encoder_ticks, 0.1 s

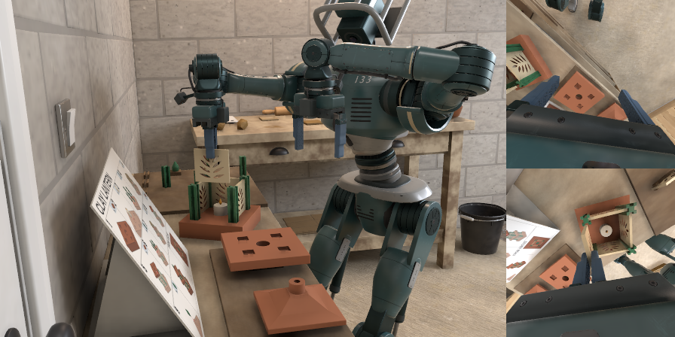R joints 98 20 -84 75 95 -100 -68, 526 -84 218, 0 0 -100, -83 -56 0, 6. L joints 112 43 -92 110 -71 96 -113, 405 159 246, 0 0 -100, 0 100 0, 110. Torso joints 393. Base. Camera 1225 907 479, -62 -74 -24, -76 65 -3
3160,2278,1096,2906,3128,905,1278,6,3318,2540,996,3300,1241,3142,767,110,393,0,0,2048

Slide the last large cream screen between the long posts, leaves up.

3159,2280,1096,2909,3128,905,1279,5,3318,2540,996,3300,1241,3142,767,110,393,0,0,2048
